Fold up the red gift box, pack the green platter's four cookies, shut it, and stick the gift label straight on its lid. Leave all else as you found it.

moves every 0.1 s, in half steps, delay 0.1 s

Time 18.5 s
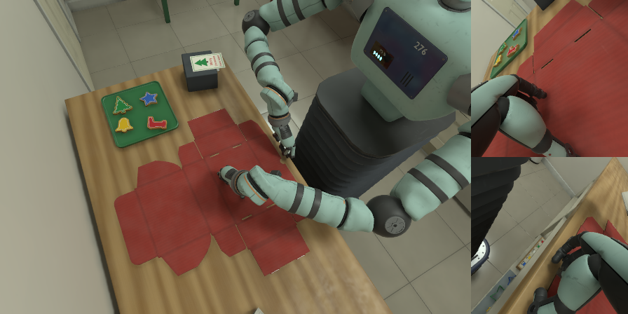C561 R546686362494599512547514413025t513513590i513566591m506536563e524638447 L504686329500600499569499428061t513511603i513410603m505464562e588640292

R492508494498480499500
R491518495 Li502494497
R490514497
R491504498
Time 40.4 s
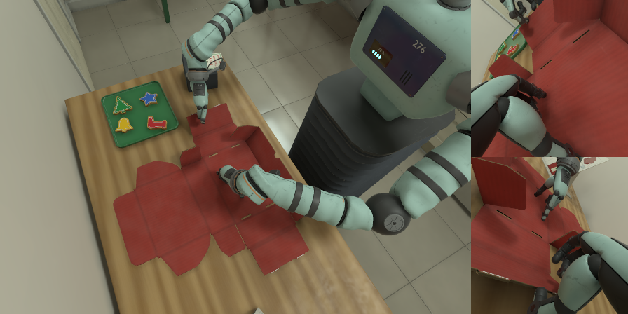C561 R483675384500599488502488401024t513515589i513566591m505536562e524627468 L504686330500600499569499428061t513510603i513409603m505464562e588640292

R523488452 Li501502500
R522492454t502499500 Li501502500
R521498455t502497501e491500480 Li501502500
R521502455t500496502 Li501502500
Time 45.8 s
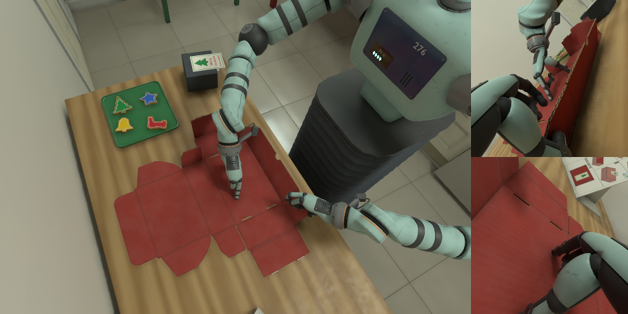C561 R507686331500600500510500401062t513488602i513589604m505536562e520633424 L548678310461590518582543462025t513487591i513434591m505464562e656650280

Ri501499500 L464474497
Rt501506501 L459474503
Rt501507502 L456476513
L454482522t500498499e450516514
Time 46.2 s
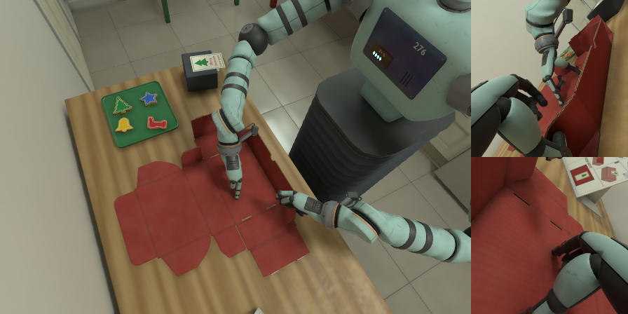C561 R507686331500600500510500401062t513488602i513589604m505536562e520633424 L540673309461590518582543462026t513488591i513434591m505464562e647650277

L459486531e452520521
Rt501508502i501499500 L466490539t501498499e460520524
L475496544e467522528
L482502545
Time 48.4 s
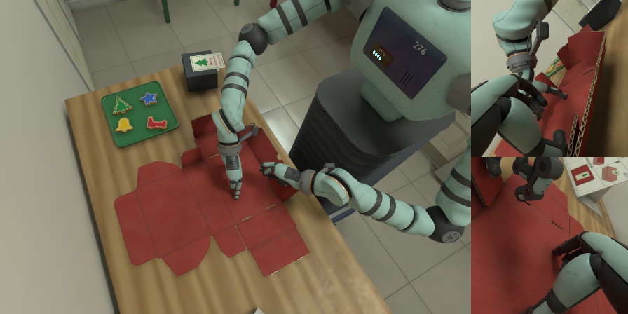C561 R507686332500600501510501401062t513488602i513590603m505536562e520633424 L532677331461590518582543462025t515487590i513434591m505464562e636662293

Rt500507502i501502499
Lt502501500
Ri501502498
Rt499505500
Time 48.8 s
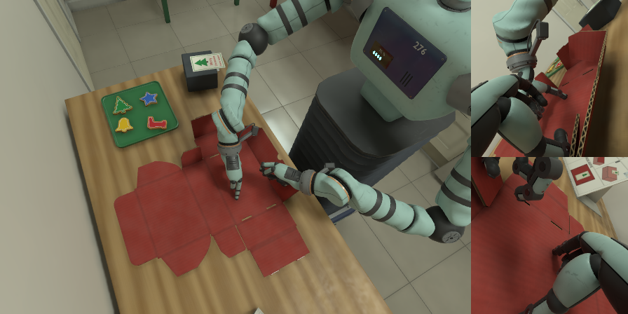C561 R507686332500600501510501401062t513489603i513590603m505536562e520633424 L532677331461590518582543462025t516487590i513434591m505464562e636662293

hold
L500492497
Rt499506501 L503476487
L508458478
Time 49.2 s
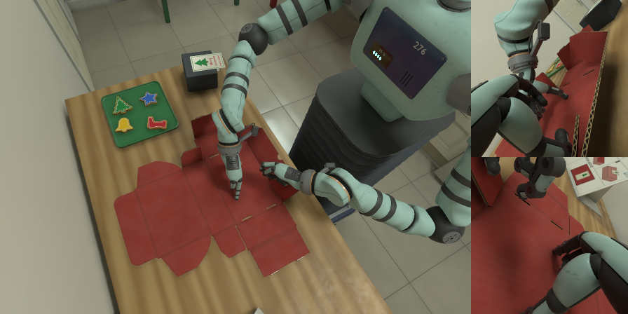C561 R507686332500600501510501401062t513489602i513591603m505536562e520633424 L533675331461590518582543462025t517487590i513434591m505464562e636661292

Ri500502498 L517444470
L520442460500502497500t499500500e507472457
Ri501502498 L504456441497504495500t497500500
Ri501502498 L480476427495508491500
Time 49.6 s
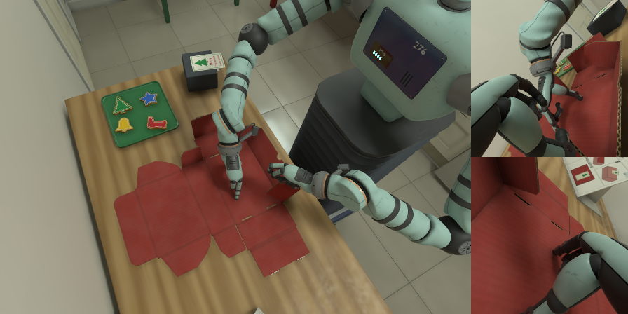C561 R507686332500600501510501401062t512488602i512591603m505536562e520633424 L536665324462591518582542462026t517487590i513434591m505464562e637657285

Rt500506501i501502498 L456500418494510488500
L442514417493510487500e445454460
L437520416491510485500e438462475
Rt500506501i501503498 L437522418490510487500
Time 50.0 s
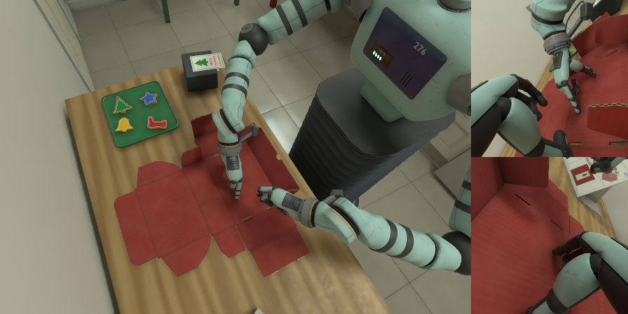C561 R507686332500600501510501401062t513488602i513591603m505536562e520633424 L527665305472595515583532453025t514487590i513434591m505464562e628646273

Ri501503498 L437522418490512487500
Ri501503498 L439524420491512485500
Ri501502498 L443530428492510488500
Ri501502498 L451538443492506491500
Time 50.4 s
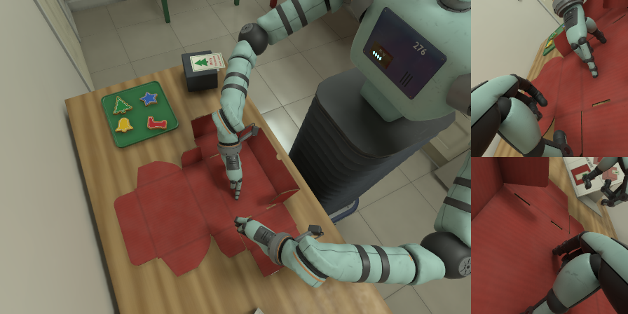C561 R507686332500600501510501401062t513489602i513591603m505536562e520633424 L514671287484598512581520444025t514487590i513434591m505464562e612638271

Ri501502498 L466548465493504492500
Ri501502498 L479556485
Ri501502498 L487554500497500497500
Ri501502498 L495546506
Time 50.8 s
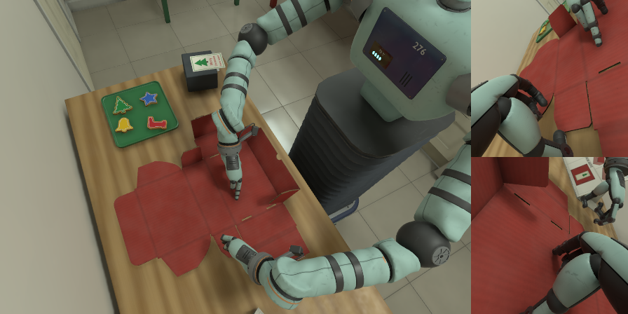C561 R507686332500600501510501401062t513489602i513591603m505536562e520633424 L507682280488599510580515441025t514487590i513434591m505464562e600635276

Ri501502498 L497534507
Ri501502498 L495524509
Ri501502498 L497514507
Ri501502498 L497504507
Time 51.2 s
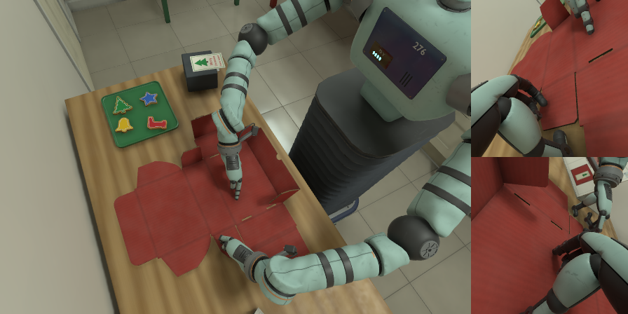C561 R507686332500600501510501401062t513489602i513591603m505536562e520633424 L506688282489599509580514441025t514487590i513434591m505464562e597638280

Ri501502498 L495502509
Ri501502498 L494502511
Ri501502498 L496500512
Ri501502498 L496500512
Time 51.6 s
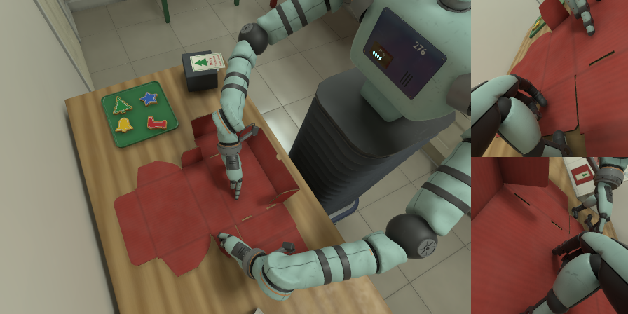C561 R507686332500600501510501401062t513489602i513591603m505536562e520633424 L505688284489599508580514441026t514488590i513434591m505464562e597638280

Ri501502498 Lt502499500
Ri501502498 L497500507t503498500
Ri501503498 L497496507
Ri501503498 L497494507t503497500
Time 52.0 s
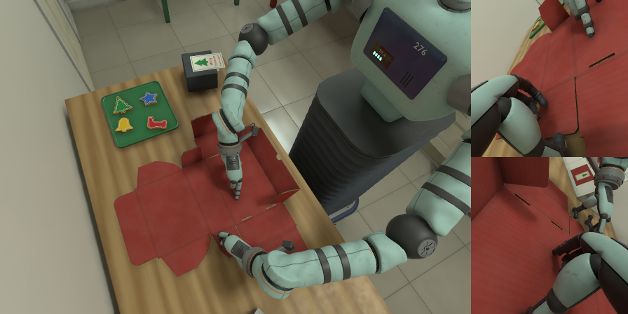C561 R507686331500600501510501401062t513488602i513591603m505536562e520633424 L505688284489599508580514441027t512489591i513434591m505464562e596638280

Ri501503498 L498490506t503496499
Ri501503498 L497484507
Ri501503498 L497482507500500500500t503495498
Rt499507502i501503498 L495480509
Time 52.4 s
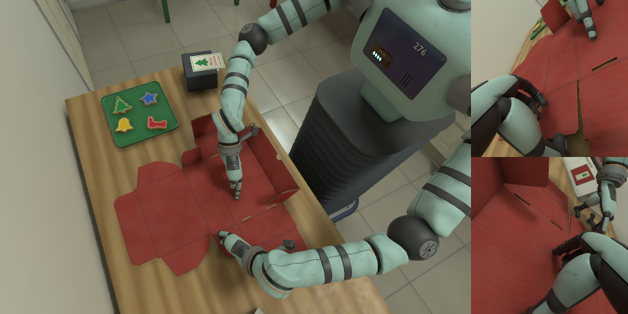C561 R507686331500600501510501401063t513488602i513591603m505536562e520633424 L505686284489599508580514441027t512489591i513434591m505464562e597637280

Ri501503498 L494476511t504494498
Ri501503498 L493472515
Ri501503498 L489468520t504495498
Rt500508502i501504498 L487466526t504495498
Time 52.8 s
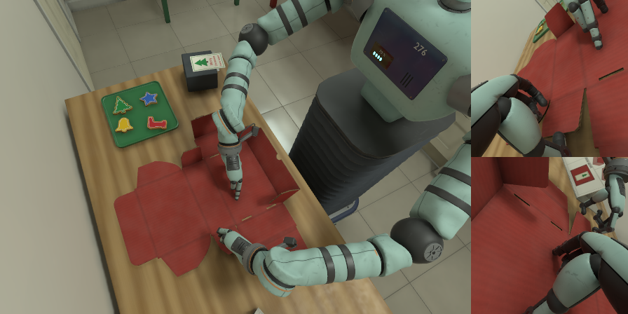C561 R508686331500600500510500401063t512488602i513590603m505536562e520633424 L505681285489599508580514441026t513488591i513434591m505464562e597636278

L484466533t504495498
L481468539
Rt500507501i502504498 L479476542
Ri502504498 L478482544t502499500
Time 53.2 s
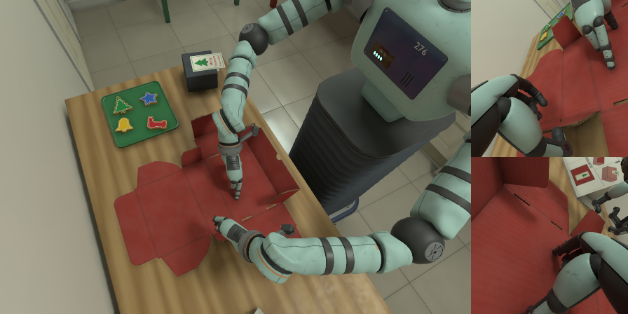C561 R508686331500600501510501401062t512488602i512590603m505536562e520633424 L502674290489599508580514441022t515484589i513434591m505464562e596634277

Rt500506501 L478488546t500501500
Ri501503498 L478494546t500502501
Ri501503498 L479500545t499503501
Ri501503498 L482506542t499503501
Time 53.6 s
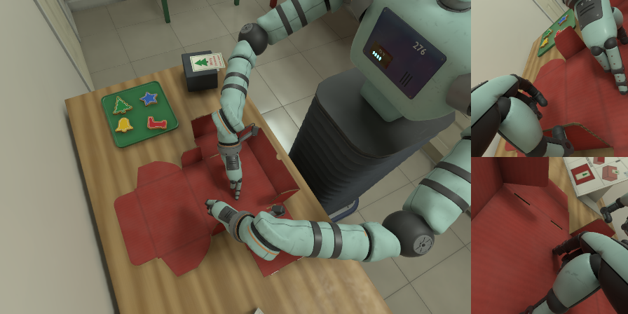C561 R507686332500600501510501401062t513489602i513591603m505536562e520633424 L497671301489599508580514441022t516484589i513434591m505464562e591633280

Ri501503498 L484514536t499503501
Ri501503498 L485520529
Ri501502498 L484528526t500502501
L485534521
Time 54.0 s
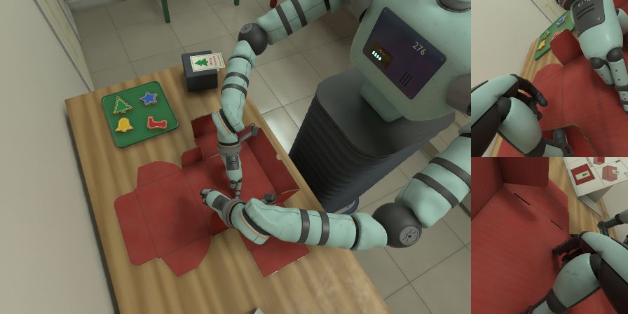C561 R507686332500600501510501401062t513489602i513591603m505536562e520633424 L493674308489599508580514441025t515487590i513434591m505464562e588634285

L488534518
L490530515
Ri500502498 L494522511
Ri500502498 L497516507
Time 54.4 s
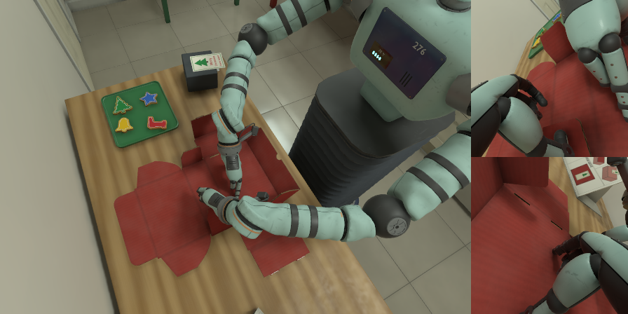C561 R507686332500600501510501401062t513489602i513591603m505536562e520633424 L491682312489599509580514441026t515488591i513434591m505464562e585636290

Ri500502498
Lt499500500
Ri501502498
Ri501502498
Ri501502498
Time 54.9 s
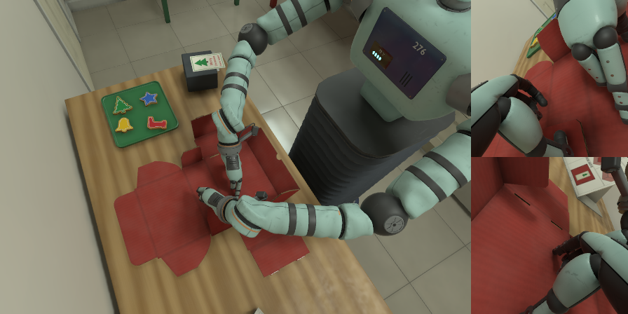C561 R507686332500600501510501401062t513489602i513591603m505536562e520633424 L491683313489599508580514441026t514487591i513434591m505464562e585636292

Ri501502498 Lt500499500
hold
hold
hold
hold
hold
hold
Lt499500500
hold
hold
hold
hold
hold
hold
Ri501502499
Rt499506501
hold
Lt501500500
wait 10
L505480491t499500500
L509456482
Ri500501499 L510440478
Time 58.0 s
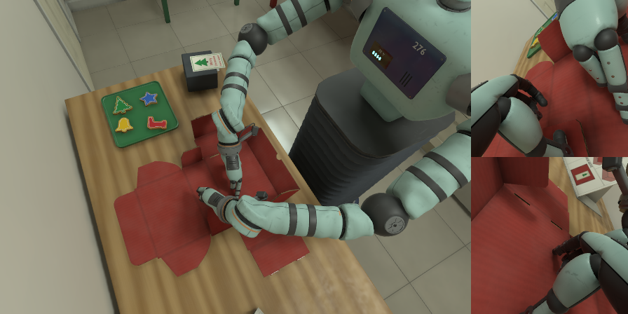C561 R507686332500600501510501401062t513489602i513591603m505536562e520633424 L491681312489599508580514441025t514487590i513434591m505464562e585636290

Ri500501499 L516434474500502500500
Ri500501499 L536448459500506500500
Ri501501499 L557468446500512500500
Ri501502499 L572490437501516498500
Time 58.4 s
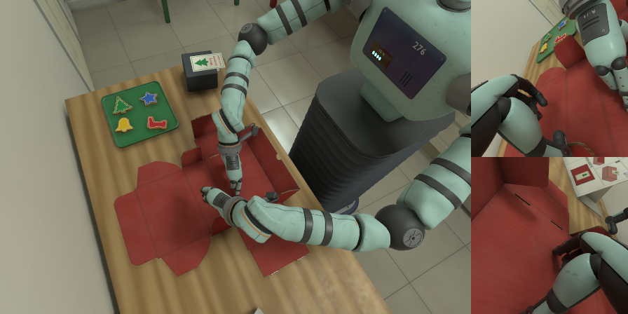C561 R507686332500600501510501401062t513489602i513591603m505536562e520633424 L496669306489599508579514440025t514487590i513434591m505464562e590633282

L578508432501516498500
L582514430501516498500
L582514430500518497500
L581514432500518497500
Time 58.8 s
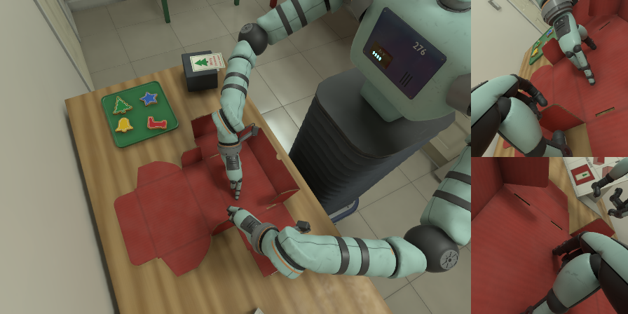C561 R507686332500600501510501401062t513489602i513591603m505536562e520633424 L513669292490599509571514431025t514487590i513434591m505464562e604634272

L581514432498516499500
L577520436498516499500
L569528443501516498500
Rt499506501 L549542462501512498500
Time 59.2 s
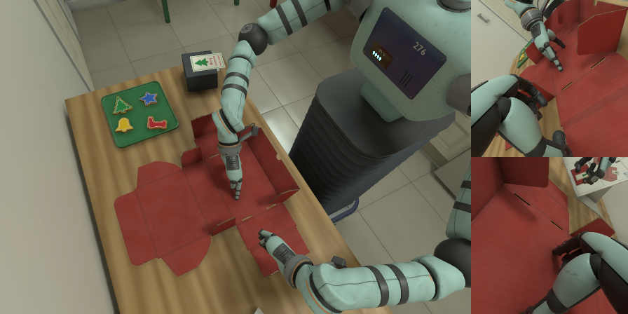C561 R507686332500600501510501401062t513489602i513591603m505536562e520633424 L530672278491599509562513422025t514487590i513434591m505464562e617634266

L525552482
L508552496
L501546506
L497538510498502499500
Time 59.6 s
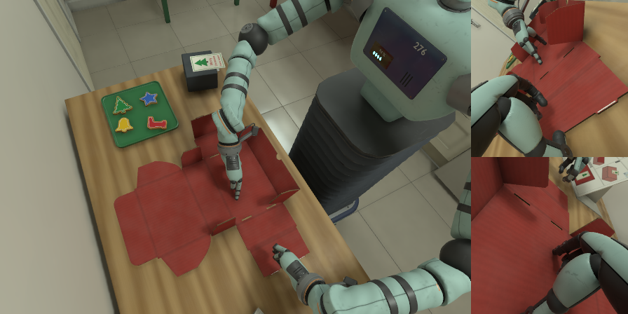C561 R507686331500600501510501401062t513488602i513591603m505536562e520633424 L538683273492599510558513419025t514487590i513434591m505464562e621637268

L495526509
L494514508500500500500
L495504506
L495504509
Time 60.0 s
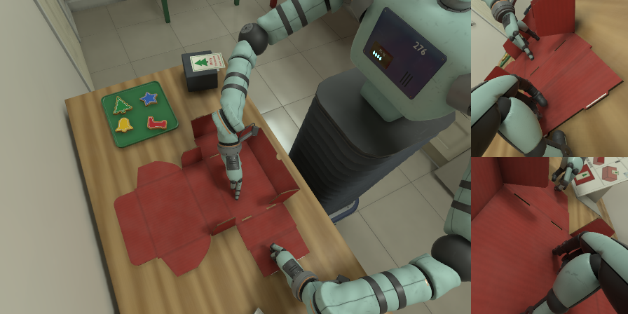C561 R507686332500600501510501401062t513489602i513591603m505536562e520633424 L537688274493599510557512419025t514487590i513434591m505464562e619639270

Ri501502499 L494504511
L494502513
L493502515
hold
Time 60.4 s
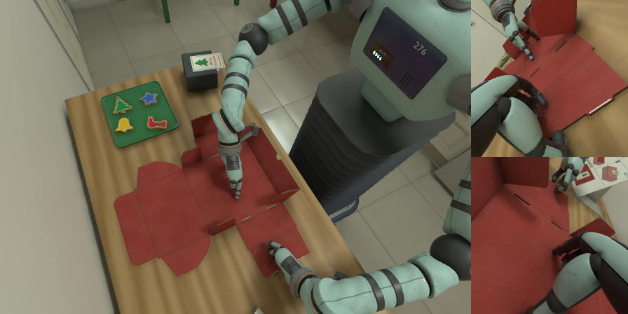C561 R508686332500600501510501401062t512488602i513591603m505536562e520633424 L536688276493599510557512419025t513487590i513434591m505464562e619640270

Lt500499500
L496500505
L496496505
Rt500506501 L498490506
R500518503 L498486506
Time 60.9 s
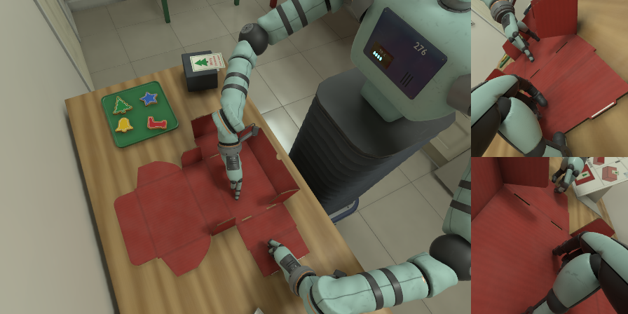C561 R508686331500600501510501401062t512488602i513591603m505536562e520633424 L536688277493599510557512419026t513488591i513434591m505464562e619640270

L498484506t500497499
L497480507
L495476509
Ri501502498 L494474511
